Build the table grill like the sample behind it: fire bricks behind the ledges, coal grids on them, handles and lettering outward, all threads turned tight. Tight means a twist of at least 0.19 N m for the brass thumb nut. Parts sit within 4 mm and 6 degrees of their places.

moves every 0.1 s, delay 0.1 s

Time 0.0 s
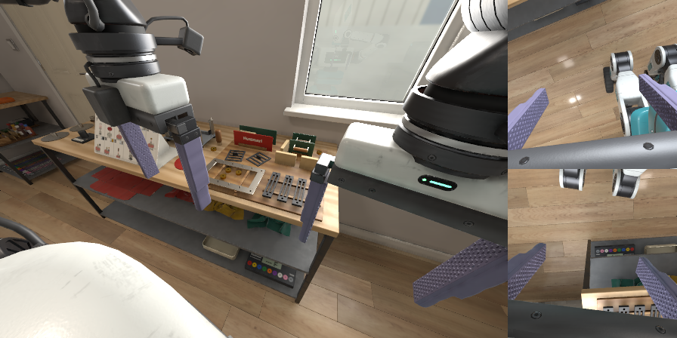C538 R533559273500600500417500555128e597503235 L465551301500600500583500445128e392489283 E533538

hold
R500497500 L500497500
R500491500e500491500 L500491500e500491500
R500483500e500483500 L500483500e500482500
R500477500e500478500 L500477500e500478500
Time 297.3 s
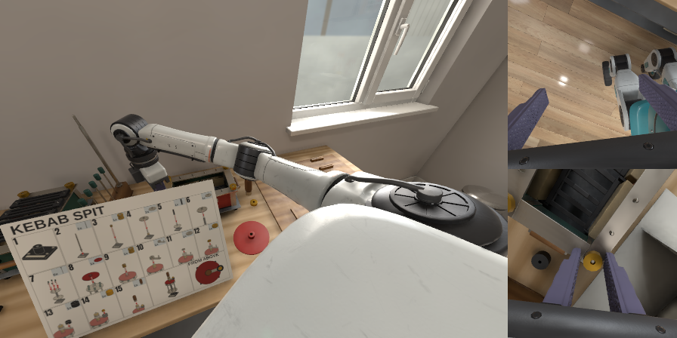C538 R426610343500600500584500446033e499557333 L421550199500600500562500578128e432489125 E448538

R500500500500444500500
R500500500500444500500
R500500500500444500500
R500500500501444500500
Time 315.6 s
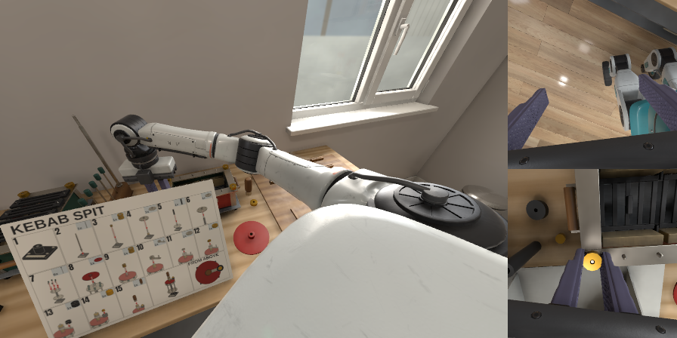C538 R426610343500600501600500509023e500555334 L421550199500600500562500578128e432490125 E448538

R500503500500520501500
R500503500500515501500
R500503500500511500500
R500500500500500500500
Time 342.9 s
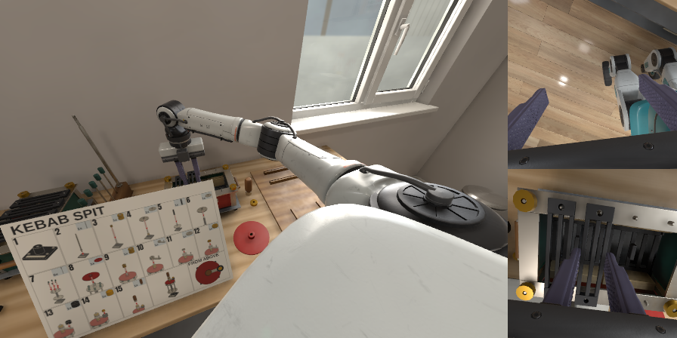C538 R443608366500600501595500532033e514550342 L421551199500600500562500578128e432490125 E448538

R500504500
R500503500
R500502500
hold
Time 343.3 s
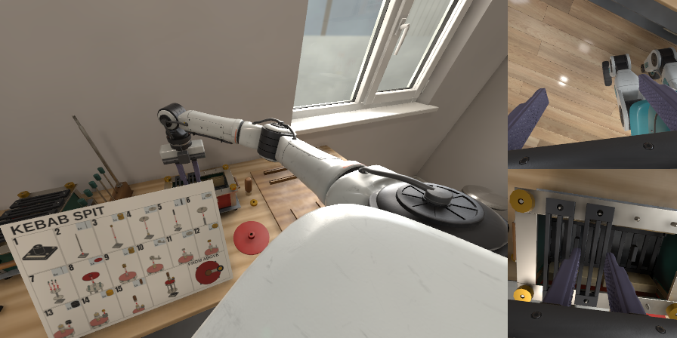C538 R443610366499600501595500532033e514551342 L421551199500600500562500578128e432490125 E448538

hold
R500502500500500500510
R500502500500500500505
hold
hold
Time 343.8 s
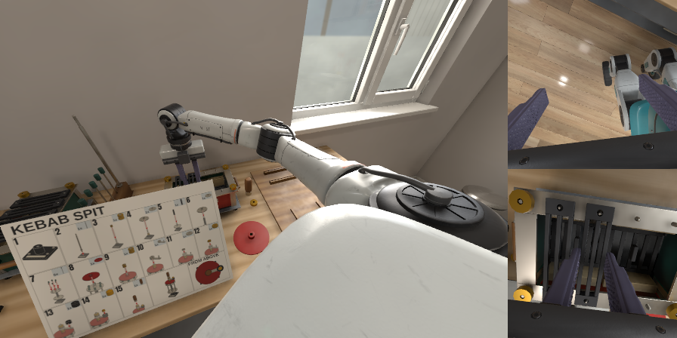C538 R443610366500600500595500532041e513551342 L421551199500600500562500578128e432490125 E448538

hold
hold
R501497500
R501493500
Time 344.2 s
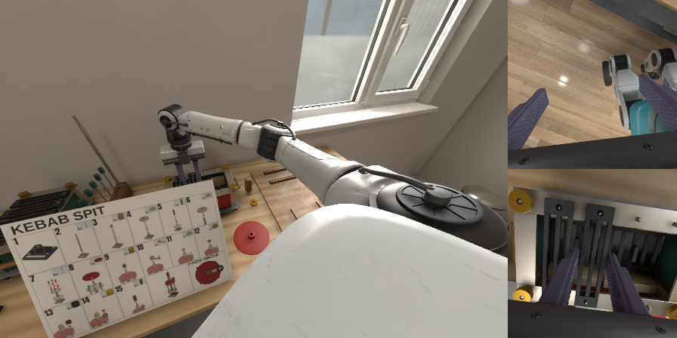C538 R443611366500600500595500532038e513551342 L421551199500600500562500578128e432490125 E448538

R500483500
R500470500
R507465500
R520470499
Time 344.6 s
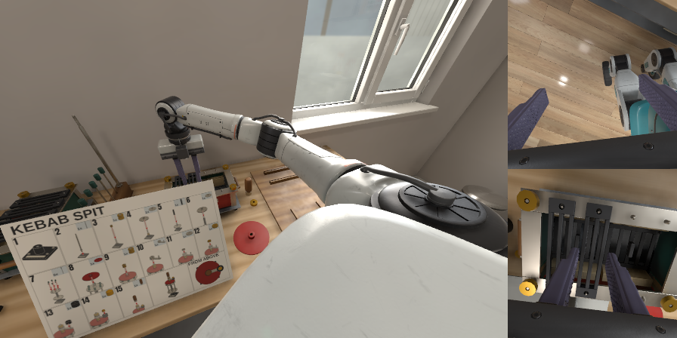C538 R443601366499600500595500532038e514546343 L421551199500600500562500578128e432490125 E448538

R535482500500500500505
R547495500
R554504499
R556506499499500499500
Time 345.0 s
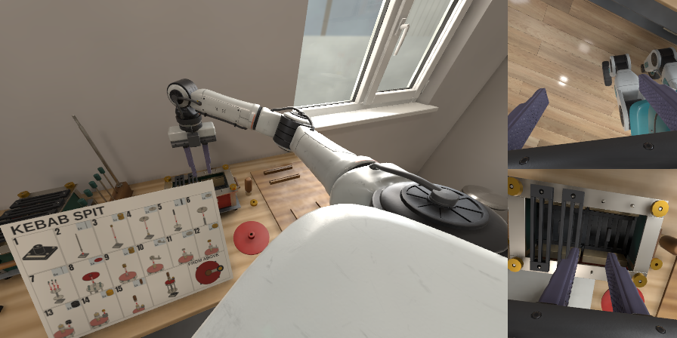C538 R460595366499600501595500532043e534546347 L421551199500600500562500578128e432490125 E448538

R556506499
R556505499
R556505499
R555505499
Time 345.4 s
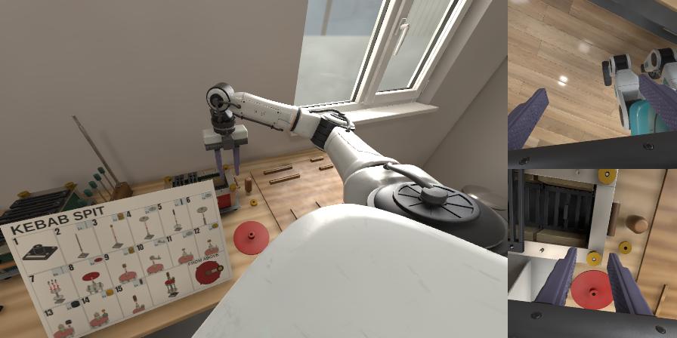C538 R481597365500600501595500532043e552546346 L421551199500600500562500578128e432490125 E448538

R555506499
R556506499
R556505499
R555504499
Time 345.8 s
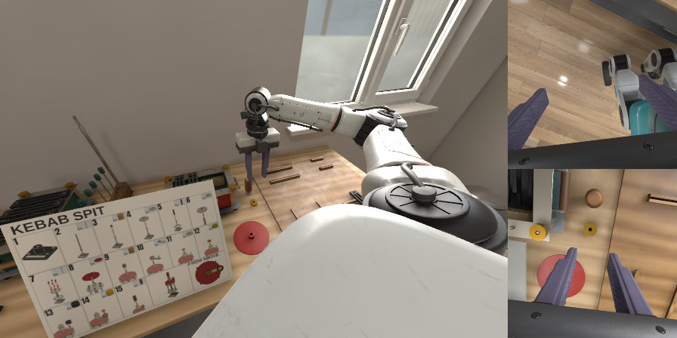C538 R509600364500600501595500532043e582539335 L421551199500600500562500578128e432490125 E448538

R555505499
R556505499e537481467
R556505499
R555505499
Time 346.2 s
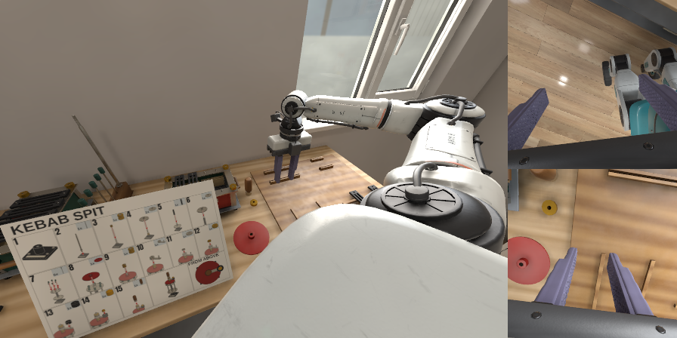C538 R531602364500600501595500532043e595532325 L421551199500600500562500578128e432490125 E448538

R555505499
R555505499
R556505500e518491467
R556504500e515495470
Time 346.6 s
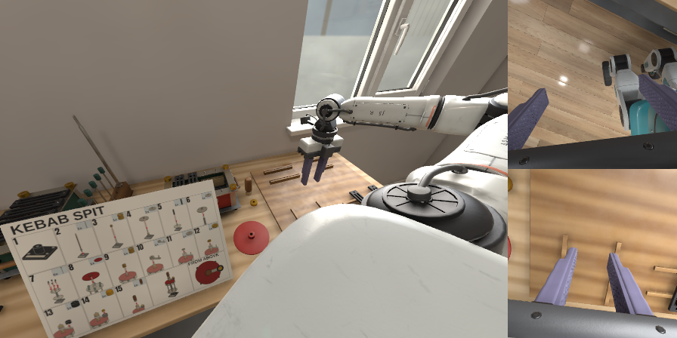C538 R555604363500600500595500532043e606524309 L421550199500600500562500578128e432490125 E448538

R555504499e512495472
R555505499e509495476
R555505499e507498480
R556505500e506501483
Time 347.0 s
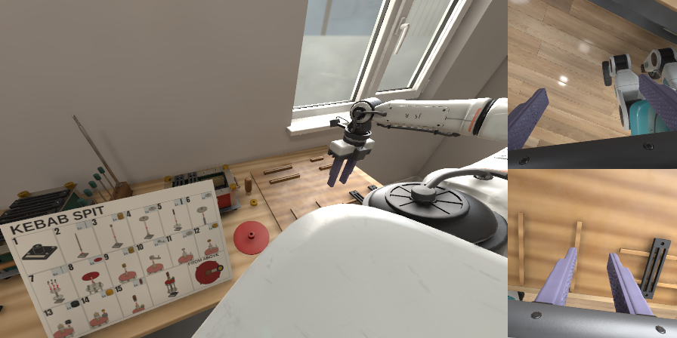C538 R583606362500600500595500532043e612522294 L421550199500600500562500578128e432490125 E448538

R556505500e505503486
R555505499e504503489
R548510499e503505493
R537518500e502509499
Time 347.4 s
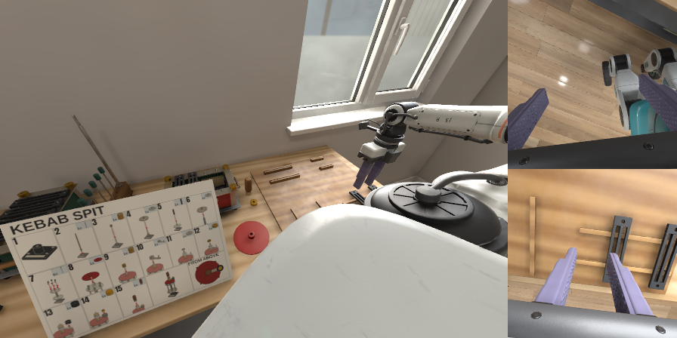C538 R607609362499600500595500532043e614524289 L421550199500600500562500578128e432490125 E448538

R523528500
R509538501
R502537501
R500528500
